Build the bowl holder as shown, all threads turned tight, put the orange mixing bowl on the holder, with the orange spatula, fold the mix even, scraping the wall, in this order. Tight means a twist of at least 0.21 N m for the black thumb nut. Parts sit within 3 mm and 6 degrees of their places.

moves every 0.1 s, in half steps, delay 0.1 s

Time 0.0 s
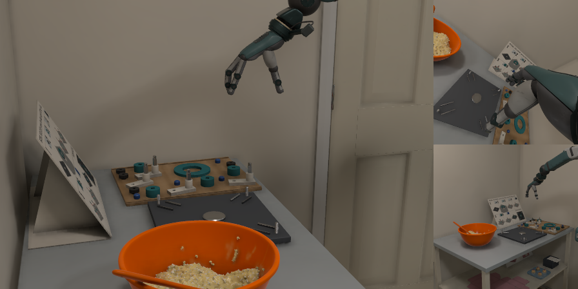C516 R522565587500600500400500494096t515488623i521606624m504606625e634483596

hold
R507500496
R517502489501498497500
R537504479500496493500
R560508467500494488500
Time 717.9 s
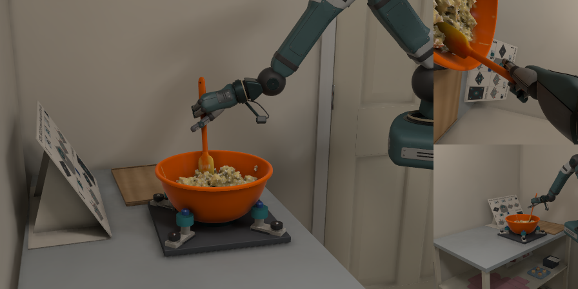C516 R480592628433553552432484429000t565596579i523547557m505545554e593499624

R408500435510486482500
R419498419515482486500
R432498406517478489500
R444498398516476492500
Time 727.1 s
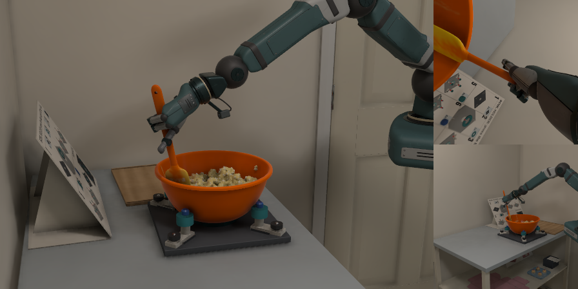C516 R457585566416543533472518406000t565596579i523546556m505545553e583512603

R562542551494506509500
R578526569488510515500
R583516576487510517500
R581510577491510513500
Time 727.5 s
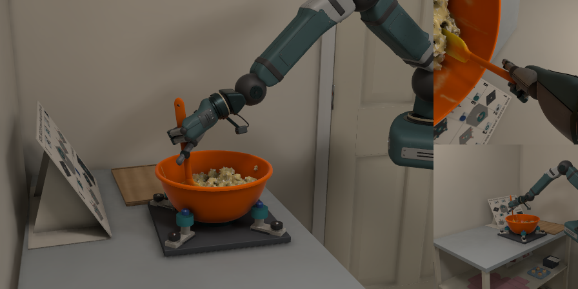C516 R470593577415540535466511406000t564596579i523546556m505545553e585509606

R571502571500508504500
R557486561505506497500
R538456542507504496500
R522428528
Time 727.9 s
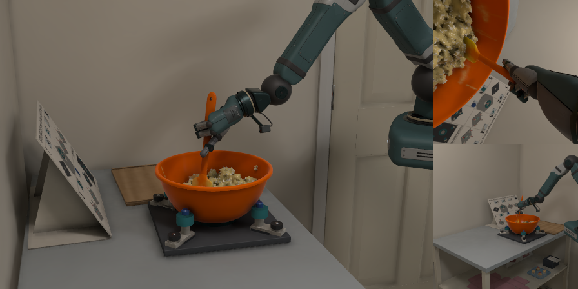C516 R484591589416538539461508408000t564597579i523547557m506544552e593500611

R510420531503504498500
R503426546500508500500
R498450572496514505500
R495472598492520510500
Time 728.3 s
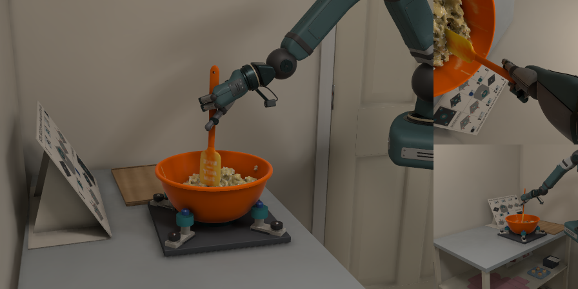C516 R486576597417537542458508410000t565596579i523547557m505544552e604493616

R495486612489524509500
R497490608489524509500
R500494571493516507500
hold
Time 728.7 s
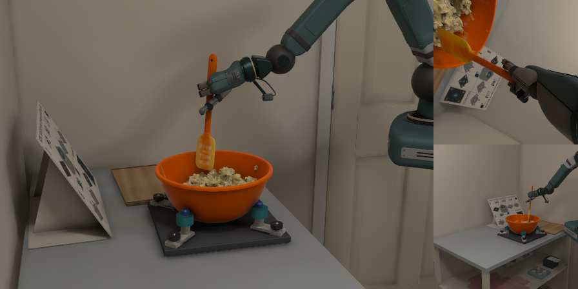C516 R485573618422536552444498417000t565596579i523547557m505544552e606491621

R500500507
R499500503
hold
hold
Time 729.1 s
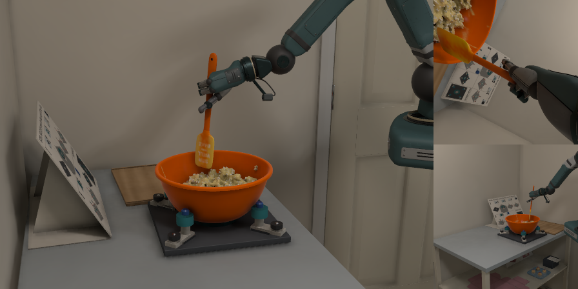C516 R485573620423535553443498418000t565596579i523547557m505544552e606491622

R500500500
R498500501
hold
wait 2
R503506538490510499500
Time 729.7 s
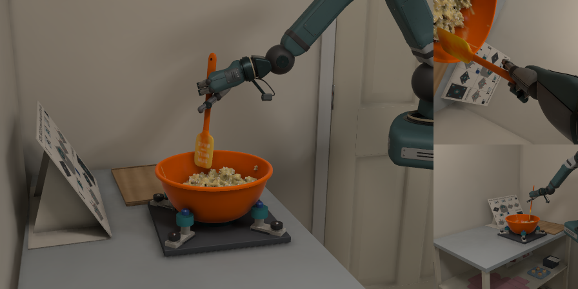C516 R485573620423535553443498418000t565596579i523547557m505544552e606491622

R502520574479520501500
R502550582474522500500
R500576561475520497500
R500584519482510497500
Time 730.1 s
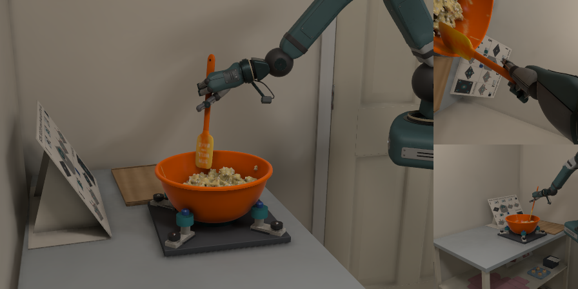C516 R486578631429542556435488425000t565596579i523547557m505544553e603493625

R501574478493498500500
R501552438507486503500
R499528408516478507500
R501514393519474507500
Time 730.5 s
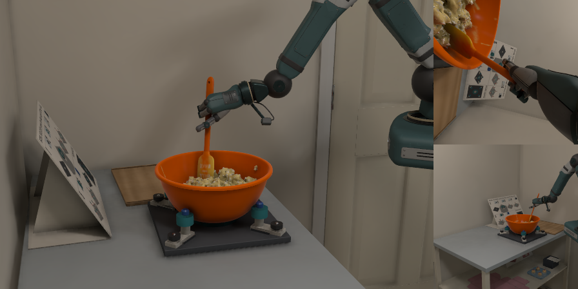C516 R486592627429547552434483427000t564597578i523547557m505544553e594498624

R501508388518474506500
R500504391512476504500
R502496397505480504500t499501500
R503474418497486502500t495502499
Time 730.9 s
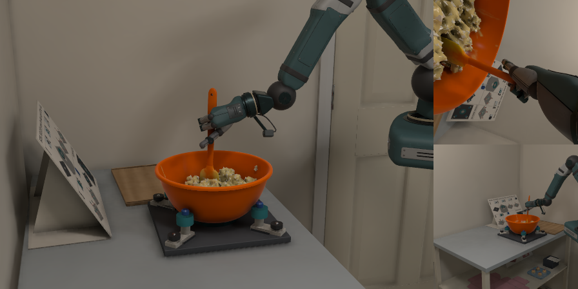C516 R485594606419539544449490415000t565596580i522546556m505545553e591501616

R503450441491492501500
R504426465490496499500
R500416486t495502499
R487432520499504498500
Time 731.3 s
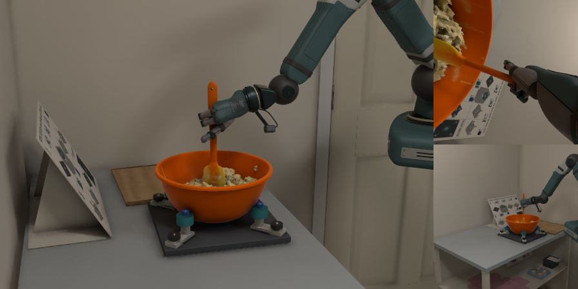C516 R486583592416539537455487412000t560598579i522546556m505545553e600495614

R472458553502510499500t499501500
R462478571503512498500t504499501
R461488577505514497500t507497502
R460490579507512496500
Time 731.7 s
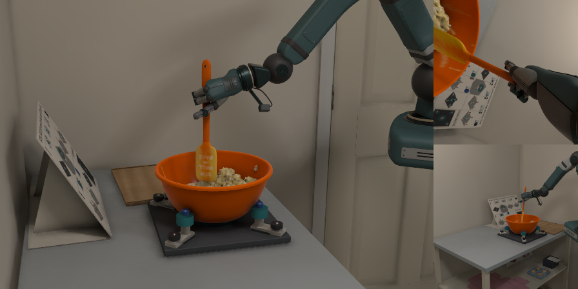C516 R480575603419539543449489415000t560598579i523546556m505545553e600495618

R460492579505512497500
R460506575500512493500
R462524568495514489500
R472554557486514485500
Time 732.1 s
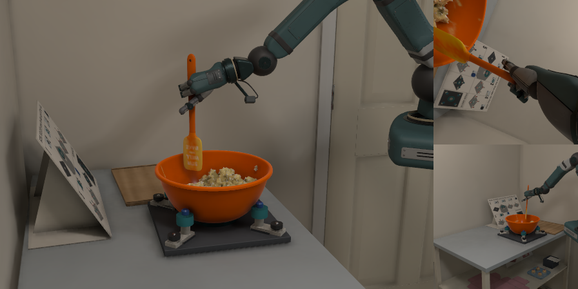C516 R472575619425542552441494420000t565596580i523546556m505545553e595498622

R483578541480514484500
R501582509
R518568472497496499500i501501499m500501499
R536544437507486507500m500502499
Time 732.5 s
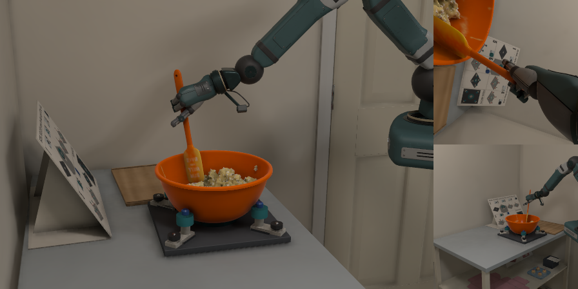C516 R469589625433553552434492425000t564597579i523546556m505545553e589502623

R547532414516478514500i500502499m500503499
R553518401517476515500
R559506395513476513500t499500500
R553496401503480505500i501503498
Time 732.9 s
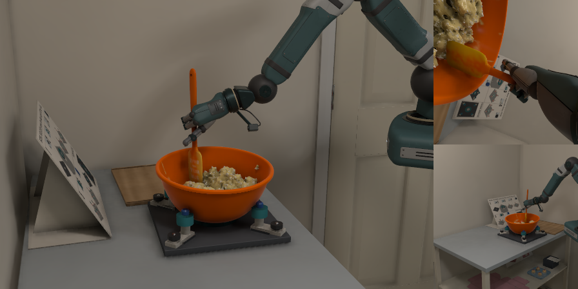C516 R476594610424544547445493417000t564596580i522546557m505545553e589503618

R550490410493486497500t498501499
R544464423487492491500t496502499
R539436438485496488500t496502499
R534426464483500487500t495502499
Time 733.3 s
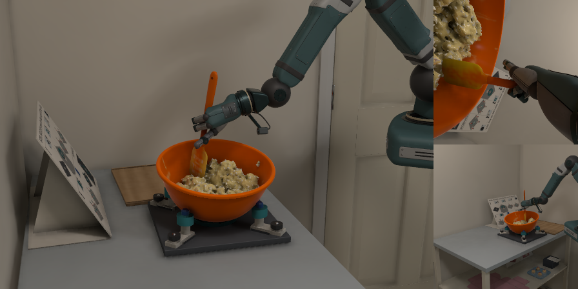C516 R482590598416536541454495411000t561597579i520541564m505544552e593500614

R530430491483504487500t496502499
R520446532485510488500t496501499
R505462568490514492500
R499478588495516496500t499500500
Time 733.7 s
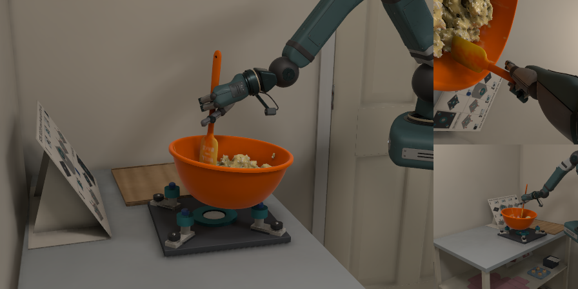C516 R486577598418539541453493412000t557599578i523547557m505545553e603493616

R501482592499516498500t502499501
R506484588498516501500t503499501
R509482579497516499500t501500500
R507488550496510498500t498501500
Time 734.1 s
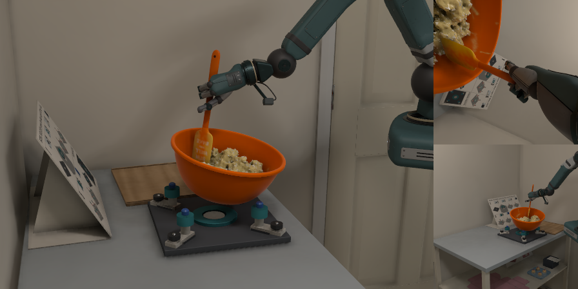C516 R486574619423537551443493418000t557599578i523547557m505545553e605491622

R503492517495504496500
hold
R504498488
Rt501499500
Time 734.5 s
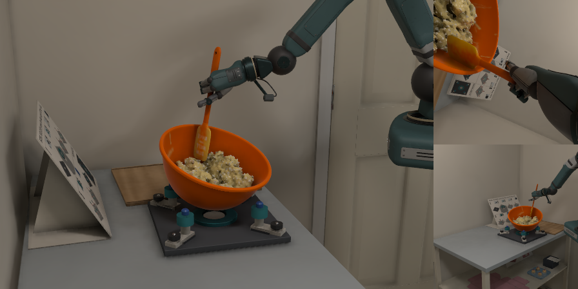C516 R487574626425537555439493421000t556600578i523547557m505544553e606491624

hold
R504494483t502499501
Rt505498501
hold
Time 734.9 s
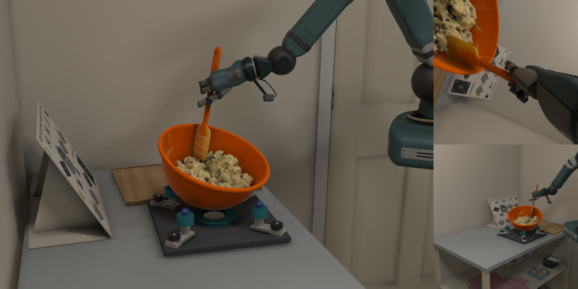C516 R487573627425537555438493421000t557599578i523547557m505544553e606491624

hold
hold
hold
hold
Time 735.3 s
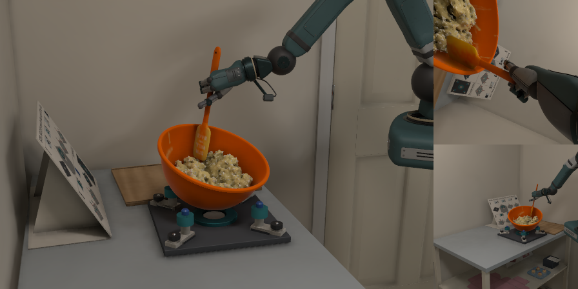C516 R487573627425537555438493421000t561598579i523547557m505544553e606491624

hold
hold
hold
R518510514487506499500
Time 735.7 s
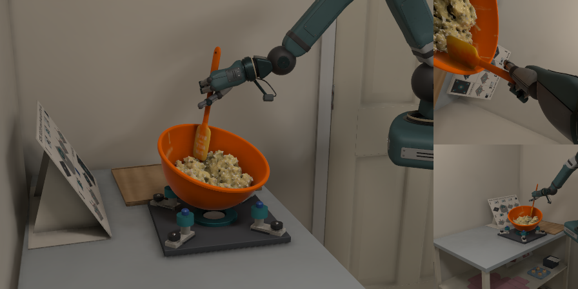C516 R487573627425537555439493421000t561598579i523547557m505544553e606491624

R536528539482512502500
R560544536479512504500
R574550513483506506500t502499501
R591536479492498510500t504498501
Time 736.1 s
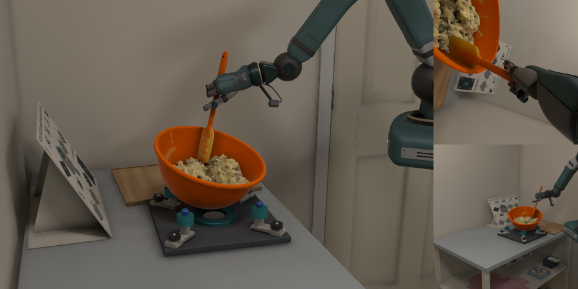C516 R493579634428539557434485427000t561598579i523547557m505544553e606491626

R598518448500490512500
R588506422509480511500t499500500
R565498400514474508500t497501500
R538496391517472504500t499500500
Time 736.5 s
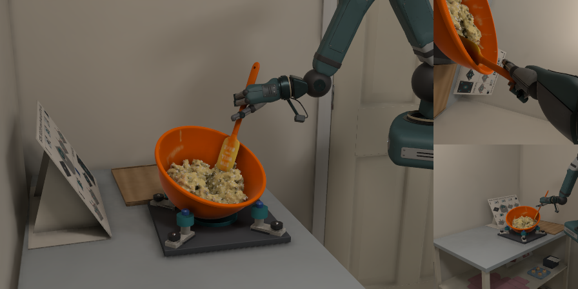C516 R511583626422532553439479423000t564596579i523547557m505544553e609489624

R522498387517470501500t502499501
R519498387519470504500
R518498385519470507500
R512498384518470506500
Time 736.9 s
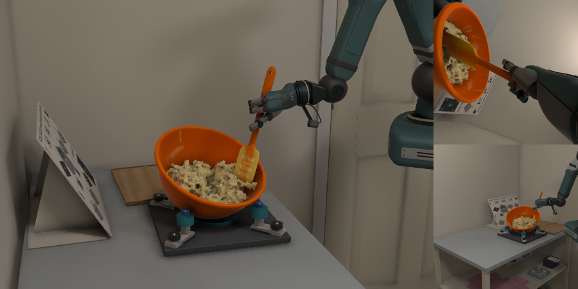C516 R516581605412524540456487411000t565596580i523547557m505545553e612489618

R499500385517472504500
R471506400516478499500t499500500
R438512421516486495500
R412520442513494490500
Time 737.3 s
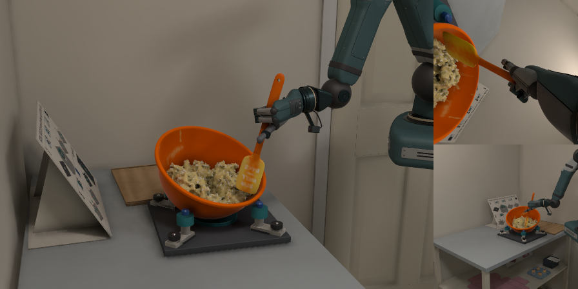C516 R515581583405517527472497404000t565596580i523547557m505545553e609490611

R401524463508500486500
R399526493500508481500
R401522519492514479500
R417500545485518483500
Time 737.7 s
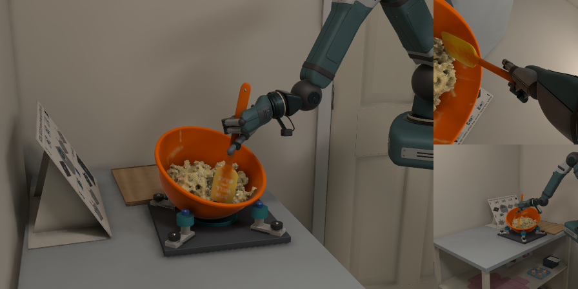C516 R495586576407524528472505404000t564596580i523547557m505545553e599497608

R436474556483518492500
R465442543489512497500
R485424521
R497444507
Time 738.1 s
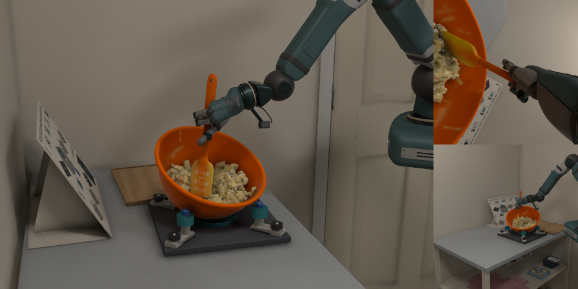C516 R481580586413533536461498408000t564596580i523547557m505545553e599496612

R499478503
hold
hold
R501500502500500500500
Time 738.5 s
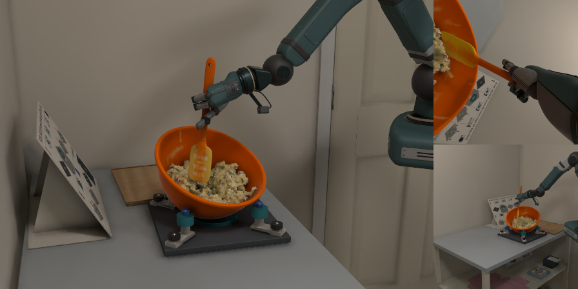C516 R481575587413533536461498408000t564596580i523547557m505545553e600495613

hold
R500500500
hold
hold
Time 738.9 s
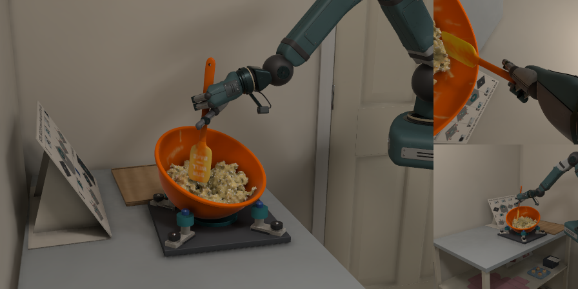C516 R481575587413533536461498408000t564596580i523547557m505545553e600495613

hold
hold
hold
hold
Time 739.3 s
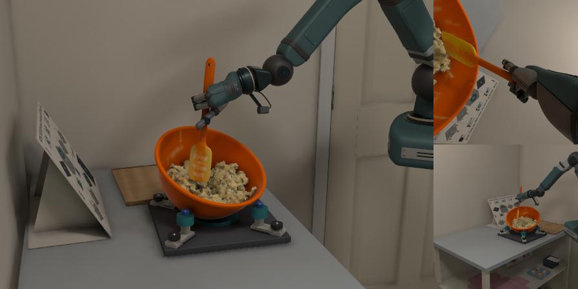C516 R481575587413533536461498408000t564596580i523547557m505545553e600495613

hold
hold
hold
hold
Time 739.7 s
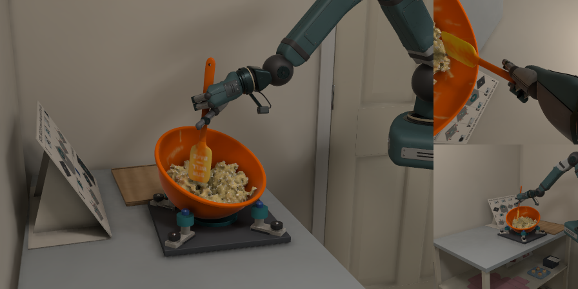C516 R481575587413533536461498408000t564596580i523547557m505545553e600495613

R499500503
R497502511499502494500
R493504523495506489500
R487506539493512481500
